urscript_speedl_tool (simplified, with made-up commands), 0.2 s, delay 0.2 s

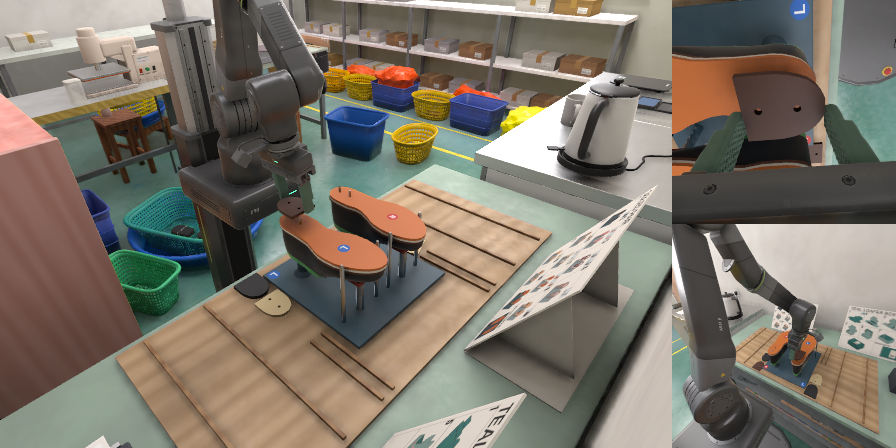R -98 446 749, 10 99 10, -71 0 71, 67. Base. Camera 650, -2 56 83, 100 3 0

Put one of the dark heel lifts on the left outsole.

speedl(in_tool([0.002, -0.002, 0.002, 0.00, 0.00, 0.00]), a=5)
rq_move(106)
set_base([0.000, 0.000, 0.00])
